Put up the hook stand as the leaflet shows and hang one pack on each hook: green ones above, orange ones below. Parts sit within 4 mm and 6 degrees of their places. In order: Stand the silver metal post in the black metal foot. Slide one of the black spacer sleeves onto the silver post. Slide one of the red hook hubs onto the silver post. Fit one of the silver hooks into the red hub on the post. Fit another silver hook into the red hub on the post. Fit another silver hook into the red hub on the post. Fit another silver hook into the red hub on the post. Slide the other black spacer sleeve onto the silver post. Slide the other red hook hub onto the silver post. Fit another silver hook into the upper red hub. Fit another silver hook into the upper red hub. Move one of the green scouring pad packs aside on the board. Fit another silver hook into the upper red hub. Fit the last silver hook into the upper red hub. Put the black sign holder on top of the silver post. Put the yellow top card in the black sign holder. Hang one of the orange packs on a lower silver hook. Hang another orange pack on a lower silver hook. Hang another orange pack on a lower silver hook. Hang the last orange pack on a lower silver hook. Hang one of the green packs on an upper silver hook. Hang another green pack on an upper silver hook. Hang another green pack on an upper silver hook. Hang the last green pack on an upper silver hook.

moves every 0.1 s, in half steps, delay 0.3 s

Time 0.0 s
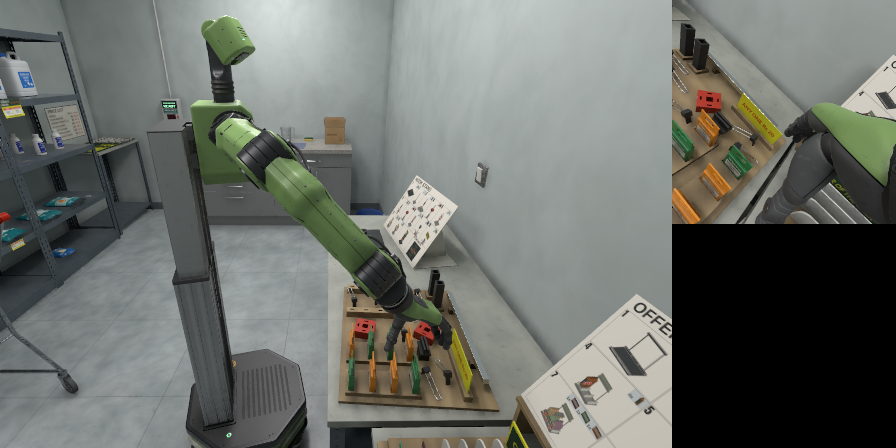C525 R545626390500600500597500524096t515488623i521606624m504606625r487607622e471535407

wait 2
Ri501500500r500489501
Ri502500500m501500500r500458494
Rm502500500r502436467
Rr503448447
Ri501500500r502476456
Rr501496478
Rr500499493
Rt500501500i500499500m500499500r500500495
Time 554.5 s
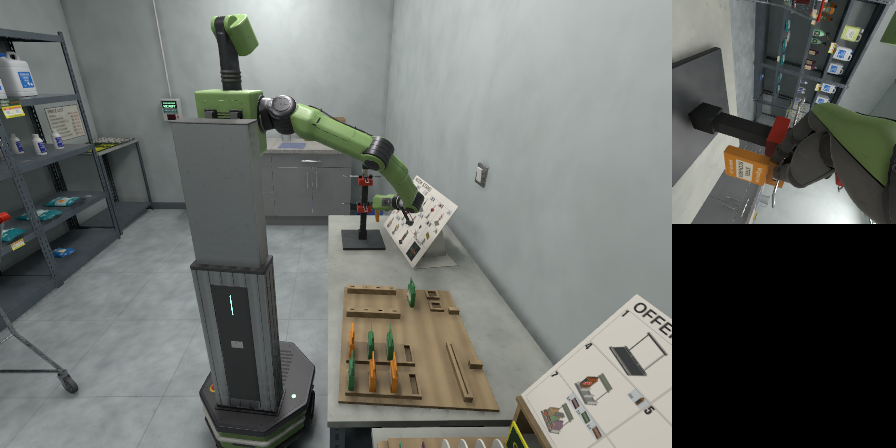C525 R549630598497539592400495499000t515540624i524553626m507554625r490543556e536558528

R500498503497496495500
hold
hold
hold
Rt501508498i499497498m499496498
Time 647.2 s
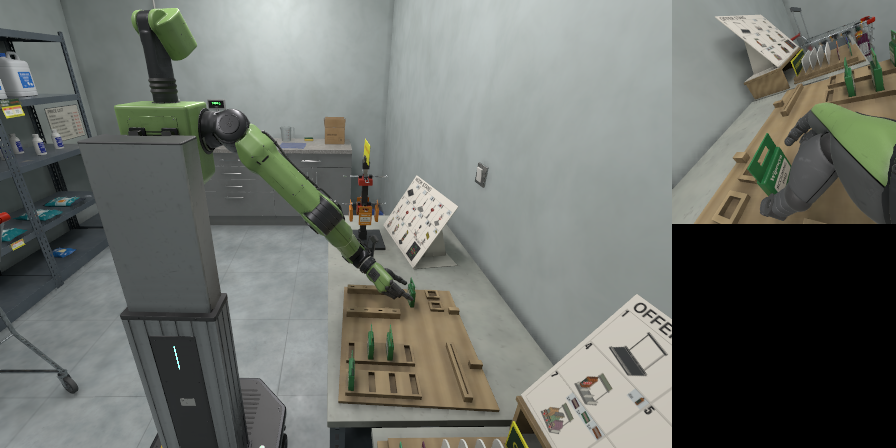C525 R563663488586552501502499400050t515502624i515591625m506544574r490540566e494589471

hold
hold
hold
Rt500506500i500495500
hold
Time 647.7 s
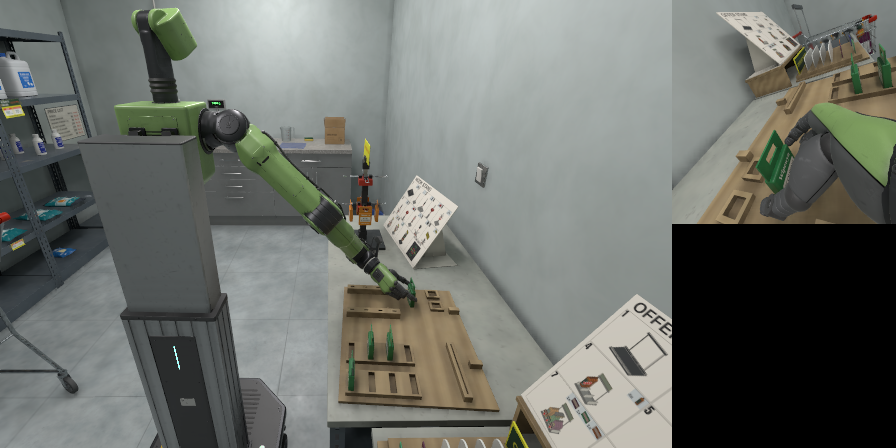C525 R565664488585552501502500400050t515502624i515591625m506544574r490540566e494589473

Rt500506500
Rt500505500i500495500
Rt500505500i500495500
Rt500505500
Rt500504500i500495500
Rt500503500i500495500
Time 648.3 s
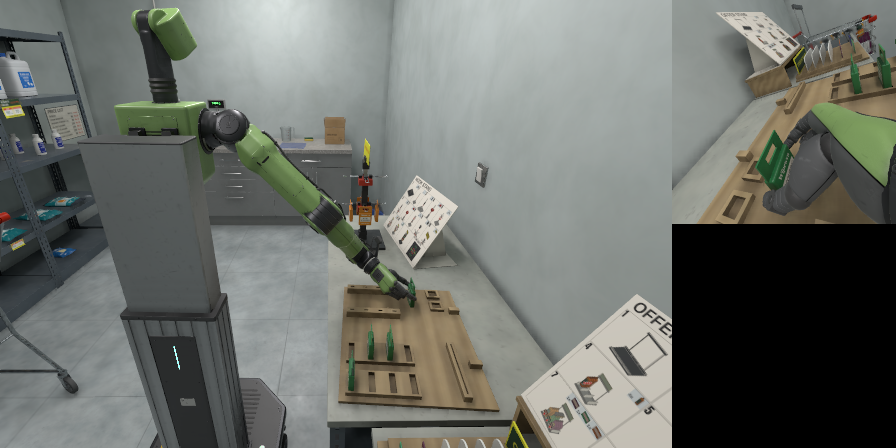C525 R565664488585552501502500400040t515510624i515585625m506544574r490540566e494589473

Rt500499500i500499500
Rt500506500i500494500m500500499r500500499
Rt501514499i501488499m500500497r500500497
R500500500t501518498i501484498
Rm500500497r500500497
Rt501519497i502482497m500500497r500500497
Rm500500497
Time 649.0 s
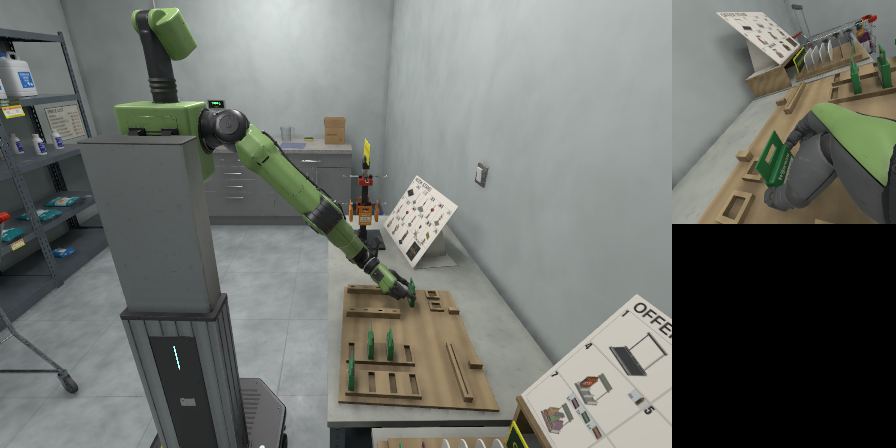C525 R565664488585552501502500400034t515513624i515580626m506544573r490540565e494589473

Rm500500497r500500497
Ri501482497m500500497r500501497
R500494500
R500484500498498496500m500500497r500501498
R500468500496498492500
R498454499493496489500m500500497r500501498
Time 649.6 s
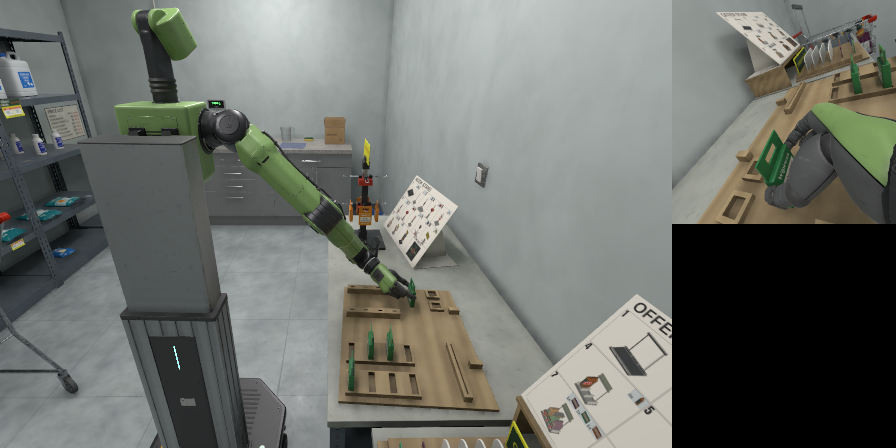C525 R565664488585552501502500400033t515514624i515580625m506544567r490541559e494589473

R497452500493496489500
R498460499495496491500
R500474500498498493500m500501499r500501499
hold
hold
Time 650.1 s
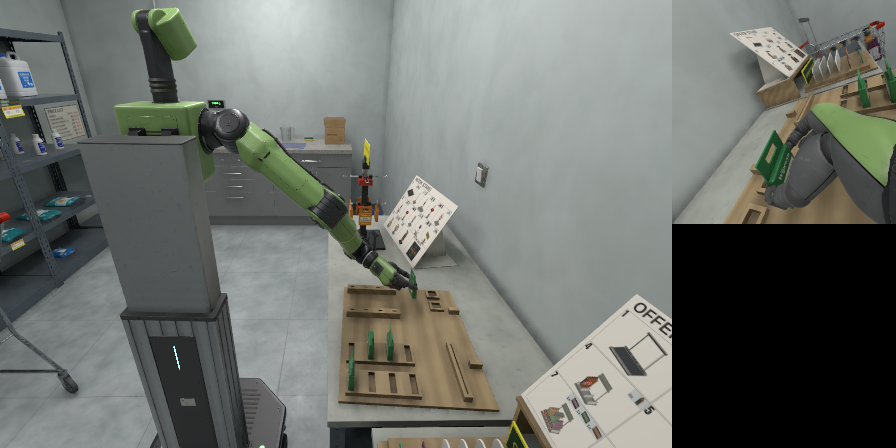C525 R565654487589545502505495400033t515514624i515580625m506544563r490542556e497584470

hold
R481490505501496498500
R458480512503492497500
R437470515505490497500
R425462515507488498500
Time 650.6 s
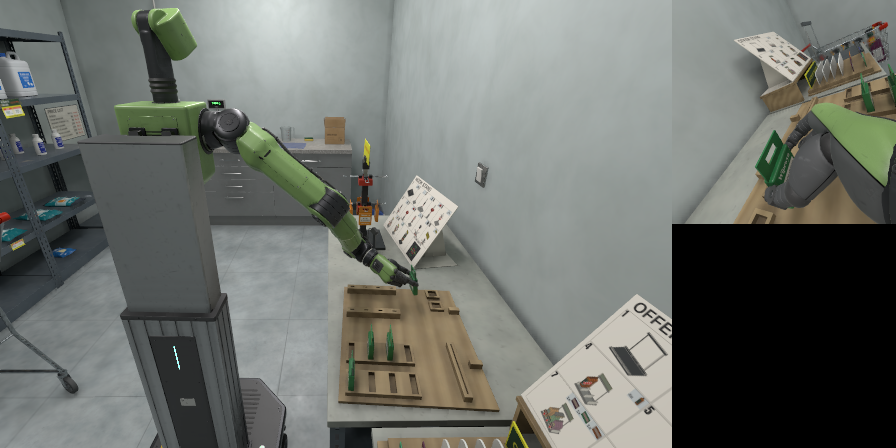C525 R565652488590543503505495400033t515514624i515580625m506545563r490543555e498582469

R416458510508486499500
R411458501507488501500
R409456494507488504500
R411454491507490504500
R426460495512492505500t500518497i502482497
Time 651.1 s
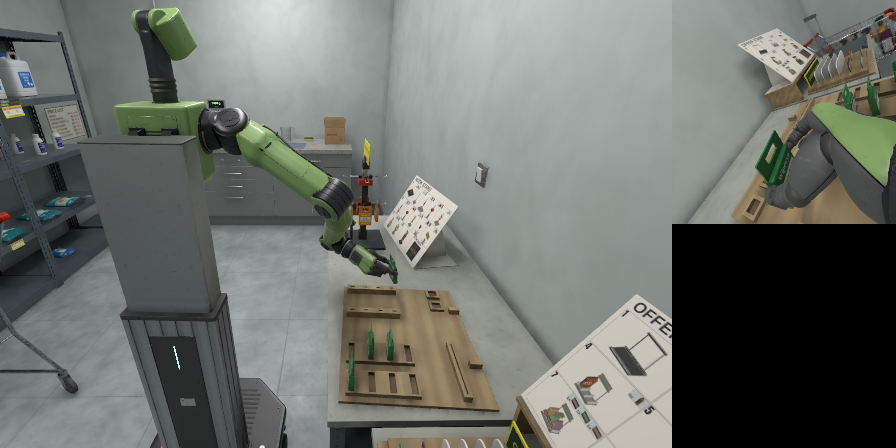C525 R546643492590541515516501401033t515514624i515580625m506545563r490543555e501573463

R445474503517496504500
R475496518526498503500
R501516530533500504500
R510524535536500504500
R510524535535502505500
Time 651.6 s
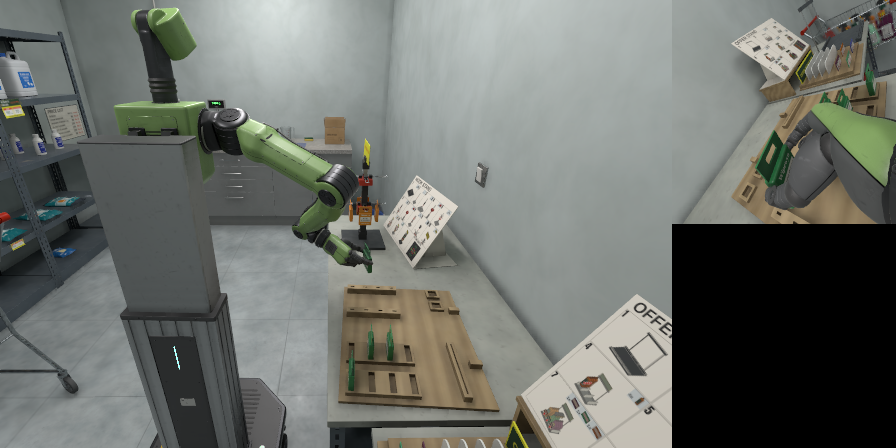C525 R526634491586543527523513404033t515514624i515579625m506545563r490543555e503563459

R507524535536502507500
R504522532536504507500
R504522532535504508500
R504522532534504510500
R504522535535504511500
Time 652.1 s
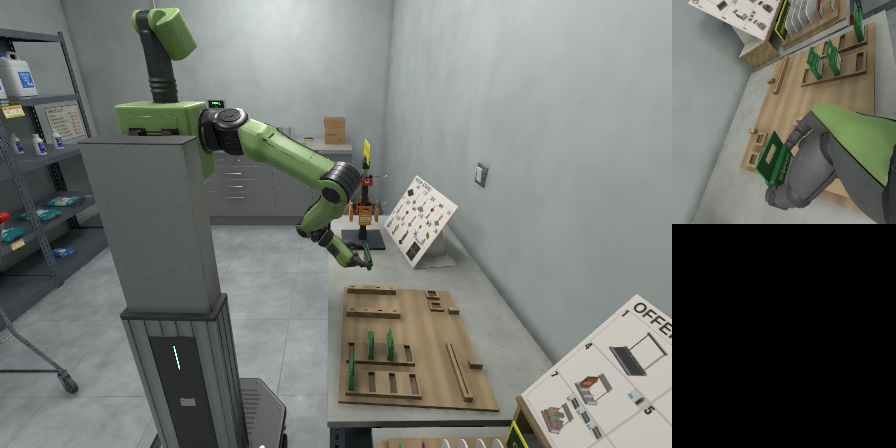C525 R529639502585535539520545413033t514514624i515579625m506545563r490543555e505562462

R503522537535506511500
R502520535534506513500
R500518534534506513500
R497518534532506514500
R496518536531508516500
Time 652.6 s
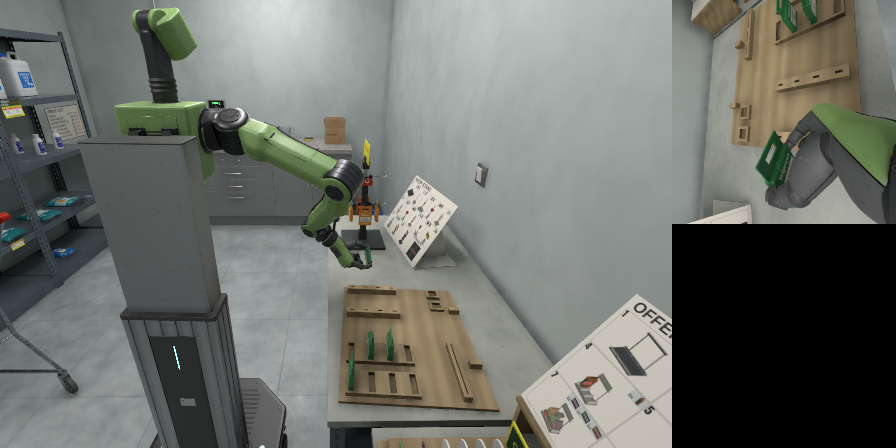C525 R530644511585529545511572432033t514514624i515579625m506545563r490543555e507562465

R495518535531508516500
R495516535530508517500
R496516536530508517500
R496514536530508520500
R493512536529508522500
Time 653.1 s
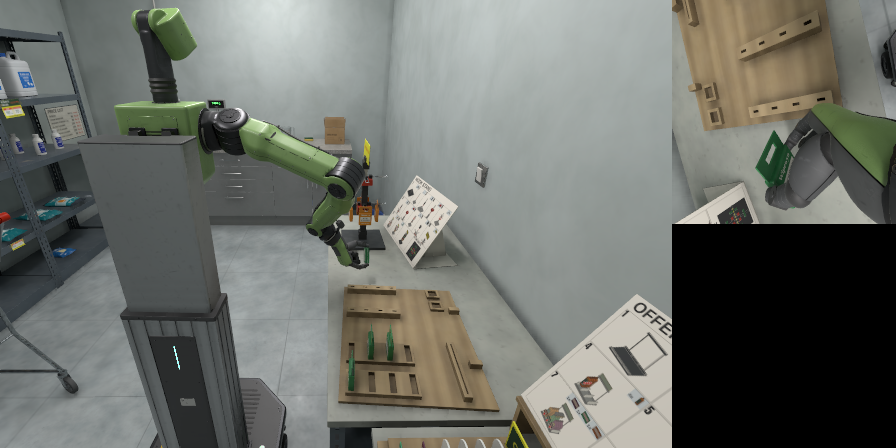C525 R530649521584527547495590457033t514514624i515579625m506545563r490543555e508561468

R492514535526510522500
R490514536526510522500
R489512535526510525500
R489510535525510526500
R486510535523510525500
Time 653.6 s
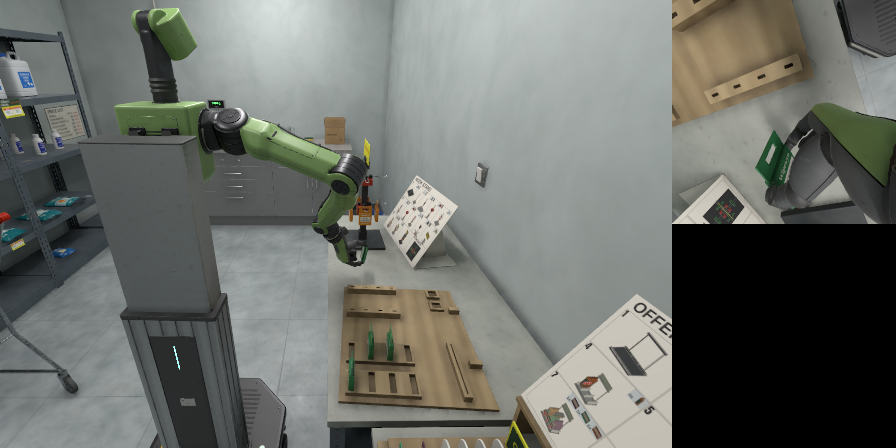C525 R528652531583530547475595483033t514514624i515579625m506545563r490543555e510559471

R483508536522510526500
R483508536522510526500
R483506536521510528500
R482504534520510530500
R480502533517510530500
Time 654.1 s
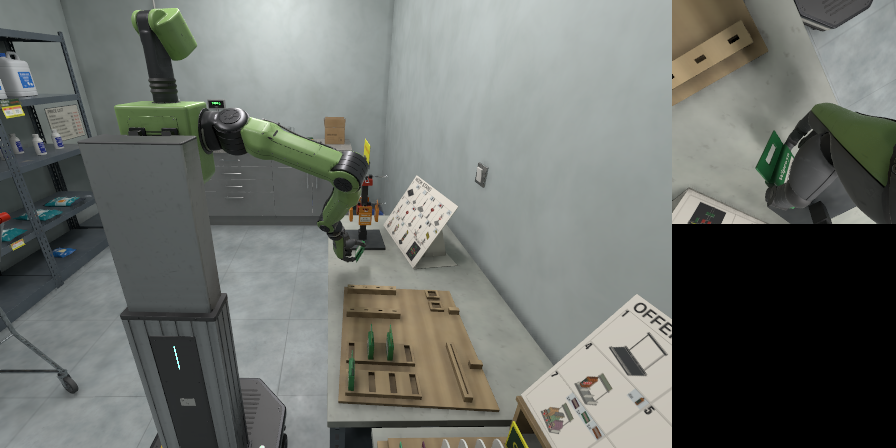C525 R525655540580539546453588508033t514514624i515579625m506545563r490543555e511558475

R477500533517510530500
R476498532516510531500
R474496531514510533500t502519497
R476496529511510533500
R476494529511508533500
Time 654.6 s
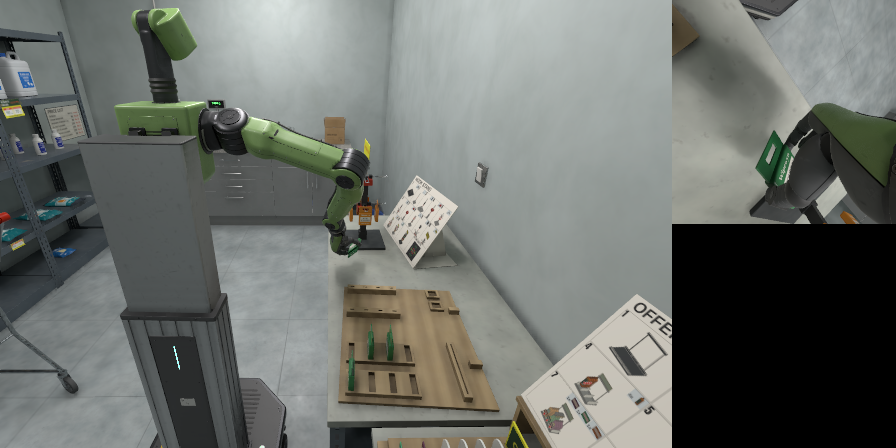C525 R519656550572552546433568528033t514514624i515579625m506545563r490543555e512557478

R474492528509508533500
R475490526507508535500
R474488525507508535500
R472488524506508534500
R472486521504508535500
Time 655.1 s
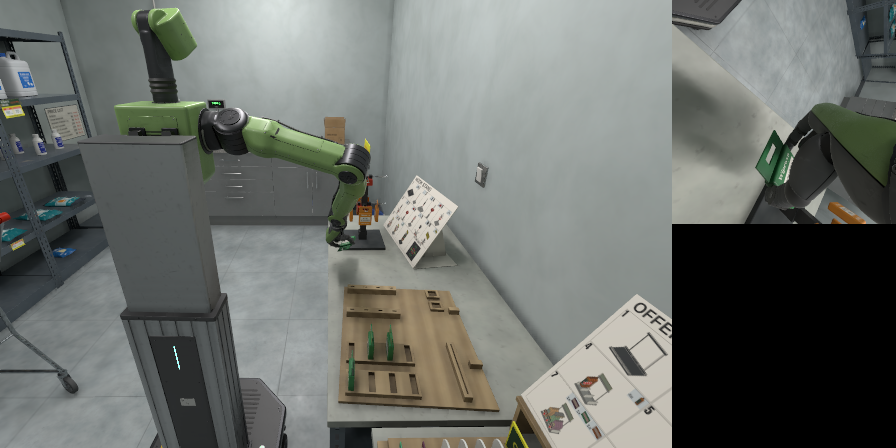C525 R512655557557568547418541540033t515514624i515579625m506545563r490543555e513555482

R472484518502506535500
R470482517500504537500
R470480514499504536500
R470478514498504537500
R471476512496504536500
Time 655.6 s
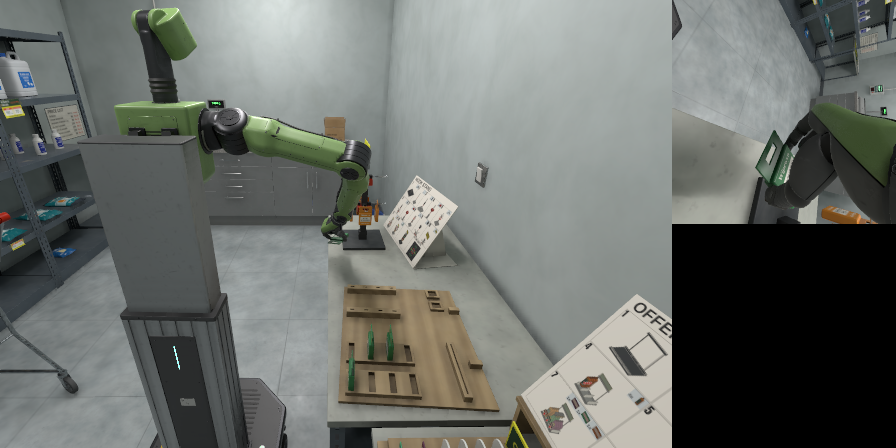C525 R504652563536581546413512547033t515514624i515579625m506545563r490543555e514553485

R474474509495504535500
R474472507492504535500
R473470504492502535500
R473468501492500535500
R473466498489500535500
